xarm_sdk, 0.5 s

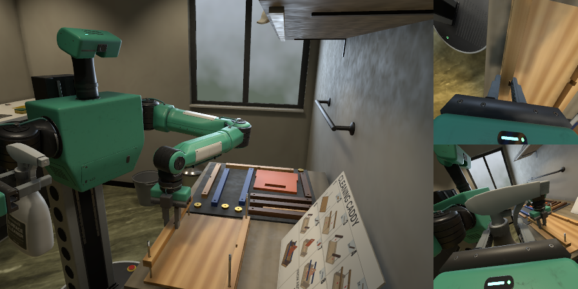R 311 -321 313, -12 99 -1, 98 12 -17, 51. L 445 -32 79, -1 -1 -100, 94 33 -1, 24. Base. Camera 967 -592 581, -51 80 -31, 84 54 0
right.set_servo_cartesian([310.7, -320.7, 312.8, -92.5, -80.4, 9.3])
right.set_gripper_position(394)
left.set_servo_cartesian([445.0, -31.9, 79.2, -179.4, 0.3, 109.2])
left.set_gripper_position(183)
base.move(0.0, 0.0, 0.0)

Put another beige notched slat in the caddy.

right.set_servo_cartesian([310.4, -320.6, 313.5, -92.7, -80.2, 9.5])
right.set_gripper_position(356)
left.set_servo_cartesian([443.6, -32.2, 30.4, -179.4, 0.4, 109.2])
left.set_gripper_position(0)
base.move(0.1, 0.0, 0.0)
